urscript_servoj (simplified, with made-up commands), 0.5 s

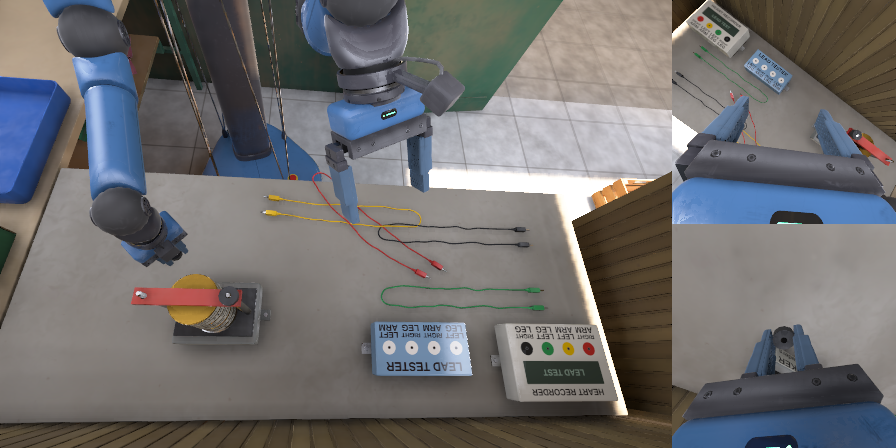R joints 1 20 67 0 -87 -31, 554 -223 72, 0 0 -100, -50 87 0, 28. L joints -12 35 101 -13 -102 -164, 684 140 424, 58 10 -81, 18 -98 1, 94. Torso joints 833. Camera 835 -9 780, -33 20 -92, 29 95 10
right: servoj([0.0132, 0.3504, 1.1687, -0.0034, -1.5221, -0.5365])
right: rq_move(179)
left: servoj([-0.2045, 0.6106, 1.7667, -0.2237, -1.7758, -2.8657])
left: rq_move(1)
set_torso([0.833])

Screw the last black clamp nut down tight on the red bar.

right: servoj([0.0112, 0.3695, 1.2532, -0.0022, -1.6225, -0.7899])
right: rq_move(255)
left: servoj([-0.2040, 0.6126, 1.7652, -0.2233, -1.7759, -2.8659])
